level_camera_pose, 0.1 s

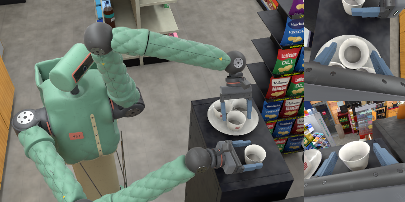R 321 1057 739, 96 17 22, 22 0 -98, 89. L 288 1039 901, 6 80 -60, -100 3 -6, 84. Camera 1101, -2 72 69, 100 3 0
R580764435596517522522500402089 L572760475506580440400503494084

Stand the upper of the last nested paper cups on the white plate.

R573763433596517522522500402089 L572754475506580440400503494084
